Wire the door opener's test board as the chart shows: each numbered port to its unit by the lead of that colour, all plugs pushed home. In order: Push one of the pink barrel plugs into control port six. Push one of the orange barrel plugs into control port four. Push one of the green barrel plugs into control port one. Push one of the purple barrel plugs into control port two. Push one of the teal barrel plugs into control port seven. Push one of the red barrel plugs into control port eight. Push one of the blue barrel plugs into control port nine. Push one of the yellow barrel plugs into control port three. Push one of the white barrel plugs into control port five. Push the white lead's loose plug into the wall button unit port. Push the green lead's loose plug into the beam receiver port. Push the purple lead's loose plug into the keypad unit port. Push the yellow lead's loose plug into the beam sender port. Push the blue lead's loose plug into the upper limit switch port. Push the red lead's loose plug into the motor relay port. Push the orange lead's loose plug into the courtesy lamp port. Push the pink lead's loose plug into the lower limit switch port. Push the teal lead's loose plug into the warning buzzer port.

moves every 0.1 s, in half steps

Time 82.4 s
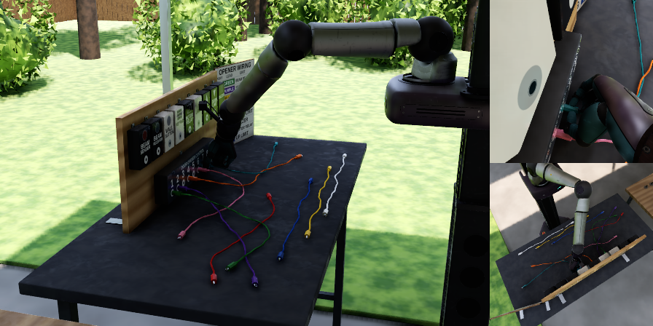C518 R468654706447584487532534589003t515534606i518558610m506545562r489543556l478542551e529546632

R504502500t500495500i500503499e499502498
R508498499
R515484499t500502499
R522468496t501503500i500503500m500499503r500499502l500499501
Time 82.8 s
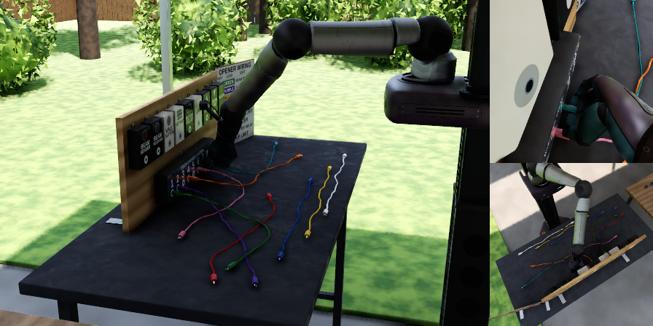C518 R469653706447584487532534589007t515531606i518560609m506545562r489543556l478542551e529545632

R535456491500494496500i499502499m500498506
R544454486499486492500m500499507r501497503l501498505
R541464483500476487500t501500500m500500506r500499505l501499504
R532478484500468483500i500499500m500500505r500499504
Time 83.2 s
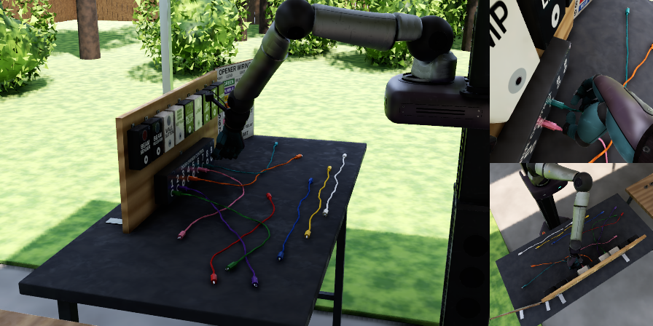C518 R476646703453586483525532591005t517533606i518562608m506544570r490540560l478540555e530533633

R525488482501462478500m500500502l501498503
R523492483502460478500m500500502r500500502l501498503
R521490482502458478500m500500502r500500502
R521492482502458478500r500500502
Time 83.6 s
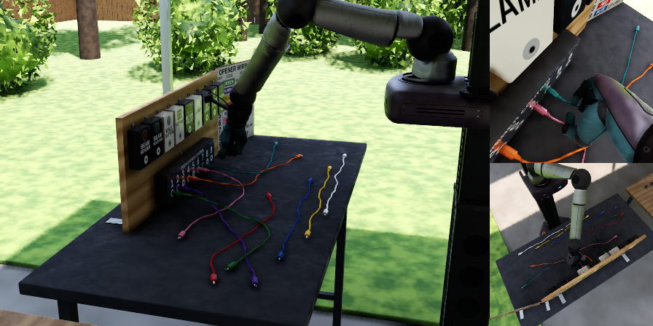C518 R480645699470592474506529596005t517533606i518561608m506543573r490540563l479538558e531527635

R521492482505458479500m500500502r500500502l500501501
R523494481507460478500r500500502
R522492479508460480500r500500502l500501501
R523492476509460479500
